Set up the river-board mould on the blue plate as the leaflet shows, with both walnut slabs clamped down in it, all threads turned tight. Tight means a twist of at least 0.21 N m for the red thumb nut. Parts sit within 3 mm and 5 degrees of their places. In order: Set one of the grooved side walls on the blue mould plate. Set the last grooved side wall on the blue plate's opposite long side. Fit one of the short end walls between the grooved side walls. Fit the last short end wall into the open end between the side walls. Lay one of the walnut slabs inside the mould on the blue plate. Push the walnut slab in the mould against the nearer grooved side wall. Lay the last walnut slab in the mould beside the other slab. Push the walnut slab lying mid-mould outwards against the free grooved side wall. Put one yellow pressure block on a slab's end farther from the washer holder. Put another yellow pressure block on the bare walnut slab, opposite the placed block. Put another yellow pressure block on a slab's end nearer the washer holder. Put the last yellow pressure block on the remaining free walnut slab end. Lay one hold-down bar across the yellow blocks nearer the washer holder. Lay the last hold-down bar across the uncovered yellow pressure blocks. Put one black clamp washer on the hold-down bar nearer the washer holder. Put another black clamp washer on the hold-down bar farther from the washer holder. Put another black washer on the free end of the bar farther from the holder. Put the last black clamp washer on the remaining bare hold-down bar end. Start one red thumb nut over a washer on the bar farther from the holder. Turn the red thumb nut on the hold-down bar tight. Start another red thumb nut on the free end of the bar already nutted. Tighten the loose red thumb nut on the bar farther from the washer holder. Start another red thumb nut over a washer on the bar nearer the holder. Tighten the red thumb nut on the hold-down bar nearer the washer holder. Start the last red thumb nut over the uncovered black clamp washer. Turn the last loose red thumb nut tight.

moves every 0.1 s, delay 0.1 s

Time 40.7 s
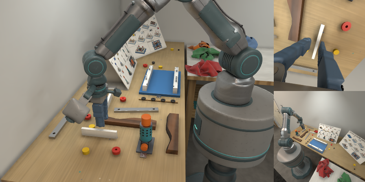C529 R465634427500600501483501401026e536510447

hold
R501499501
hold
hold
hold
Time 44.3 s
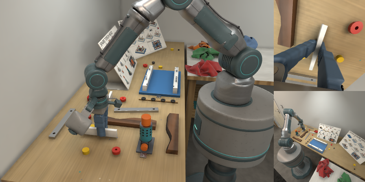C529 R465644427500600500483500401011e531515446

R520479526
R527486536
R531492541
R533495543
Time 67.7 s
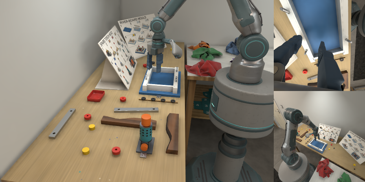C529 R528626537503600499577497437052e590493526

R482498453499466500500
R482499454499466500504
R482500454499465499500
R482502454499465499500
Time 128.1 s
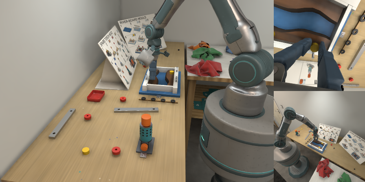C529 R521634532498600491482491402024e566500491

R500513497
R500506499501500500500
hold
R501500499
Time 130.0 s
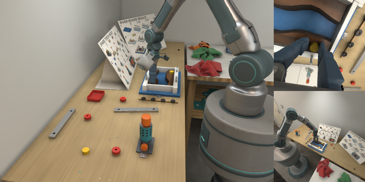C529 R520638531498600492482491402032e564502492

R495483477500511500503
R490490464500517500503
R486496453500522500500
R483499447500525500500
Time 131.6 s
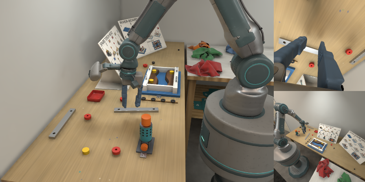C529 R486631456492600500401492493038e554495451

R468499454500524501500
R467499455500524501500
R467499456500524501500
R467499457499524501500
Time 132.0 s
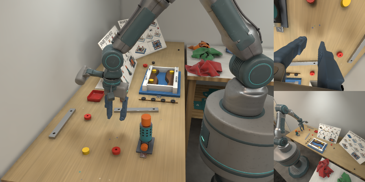C529 R472631435492600503405491529038e545501441

R466499458499523501500
R467499461499521501500
R471500466500519501500
R481503478500513500500
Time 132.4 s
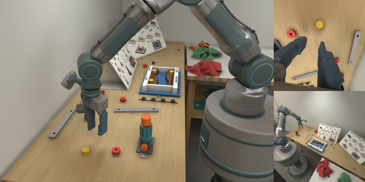C529 R457631417493600505421491560038e536511431

R491505489499506500500
R497503497499502501500
R500500500
hold
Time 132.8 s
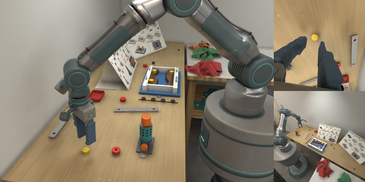C529 R451633410494600506429492570038e532517427

hold
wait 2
R501498502
R501498503
hold
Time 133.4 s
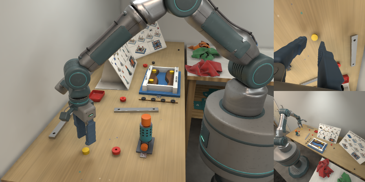C529 R451633410494600506429491570038e532517427

R502499501
hold
hold
hold
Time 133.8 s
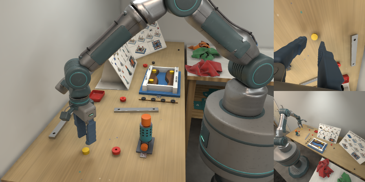C529 R451633410494600506429491570038e532517427

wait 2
R501507501
R501515501
R501521500
R501521500
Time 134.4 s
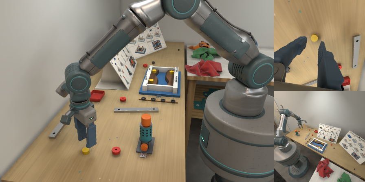C529 R451638410494600506429491570038e530518427

R501520500
R502518500
R503512499
R503506499
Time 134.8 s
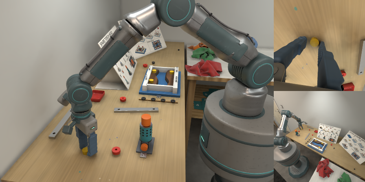C529 R451647410494600506429491570038e527523426

R502501499
hold
hold
R501498501500500500462
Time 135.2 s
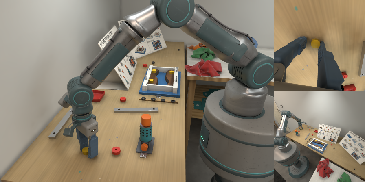C529 R452648409494600506429491570038e527524425

hold
hold
hold
hold
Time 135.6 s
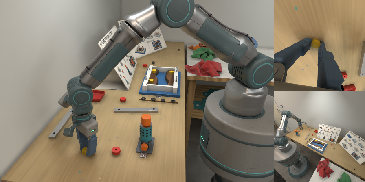C529 R452648409494600506429491570024e527524425

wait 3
R504491505500498500500
R509484511500495500500
R519485524500488500500
R528491535500482500500
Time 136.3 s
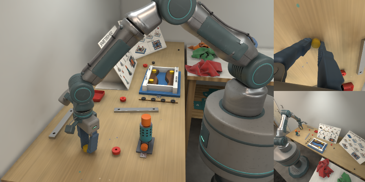C529 R453645412494600506427491567024e529521427

R533494542499479500500
R535494544500477499500
R535493545500477499500
R535493545500477499500
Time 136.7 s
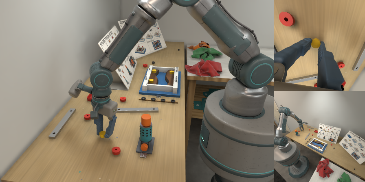C529 R466643429492600503410491542024e536510436

R536494545500476500500
R536494545500476500500
R535494545501477499500
R535494544501477499500
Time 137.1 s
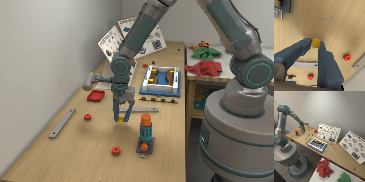C529 R481640448491600500401491507024e546501448

R535494544500477499500
R536494544500476499500
R535494545501476499500
R535494544501476500500
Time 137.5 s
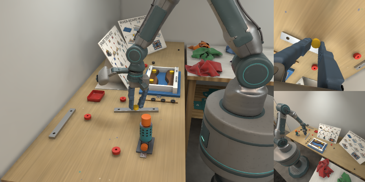C529 R497638468491600497404491472024e555496459

R536494544500477499500
R535494544500477499500
R535494545501476499500
R535494544501476499500
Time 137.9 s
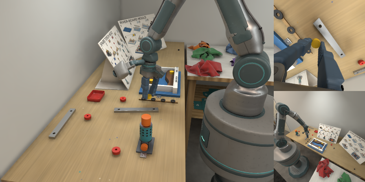C529 R512636487492600494420490441024e564493468

R536494544501476499500
R536494544501477499500
R535494545501477499500
R534495544501477499500
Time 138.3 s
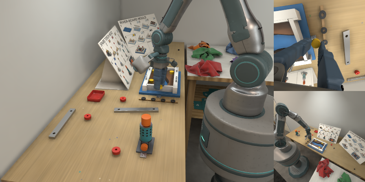C529 R527634507494600492446491416024e572491477

R533495541501478499500
R529496536501480499500
R519502524501487499500
R510507512500493498500
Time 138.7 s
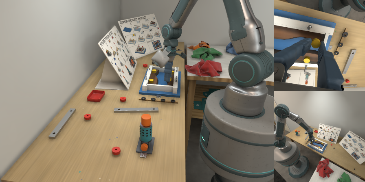C529 R541632525496600491476491403024e578492485

R503506504
R501502501501499500500
hold
hold
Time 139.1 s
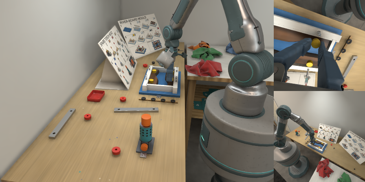C529 R544635528499600492482491402024e578494489

hold
hold
hold
R500499498
R500499497
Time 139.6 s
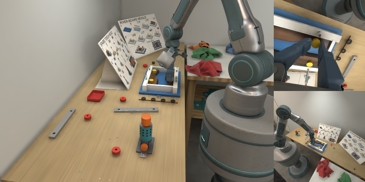C529 R544635528498600492482492402024e578494488

hold
hold
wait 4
R501506499
R501513499
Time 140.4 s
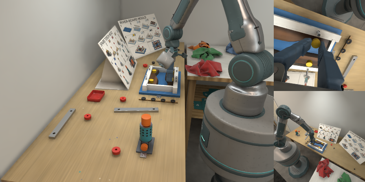C529 R543635528498600492482492402024e578494488

R501512499
R501507499
hold
hold
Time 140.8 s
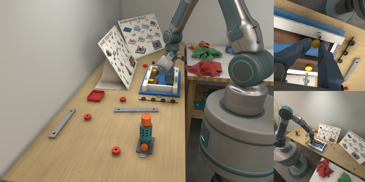C529 R543640528498600492482492402024e576496491

hold
R501499499500500500510
R501499499500500500508
hold
hold
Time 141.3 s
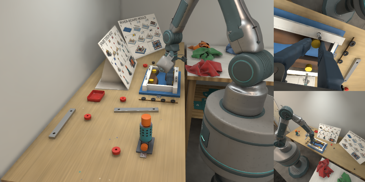C529 R544640528498600492482492402030e575496491

hold
hold
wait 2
R500490497
R498481494500499500500
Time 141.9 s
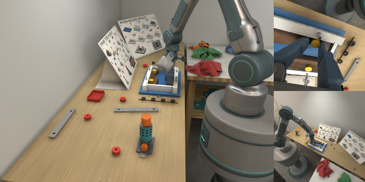C529 R544640528498600492482492402032e575496492

R492479485
R485485476500498500503
R477494466499496500500
R472501458499496500500
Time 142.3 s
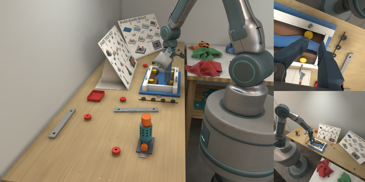C529 R538633520499600492484492402033e577492484

R470504454499496501500
R470504453499496501500
R470504453499496501500
R469504454499496501503
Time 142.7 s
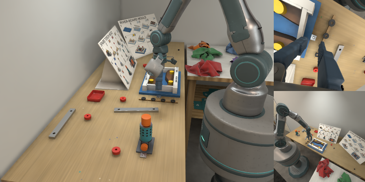C529 R525634500499600491491491401035e570492476

R469504454499496501500
R469504454499496501500
R470504456499496501500
R474505460498496500500
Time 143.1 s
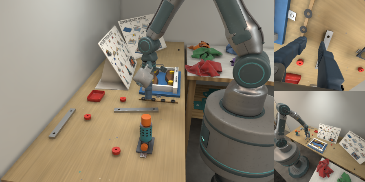C529 R511637481500600491497491400038e561493468

R482506473
R491507485499499501500
R496504494
R499501498
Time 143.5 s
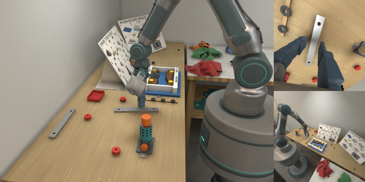C529 R505640471501599490500490401038e555496463

hold
hold
hold
hold
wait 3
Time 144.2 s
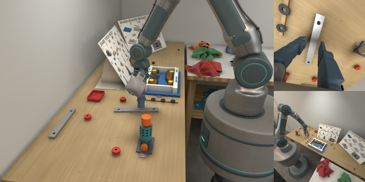C529 R504640471500599489500489401038e554497463

R501507499
R502515499
R502518500500499500500
R501515500
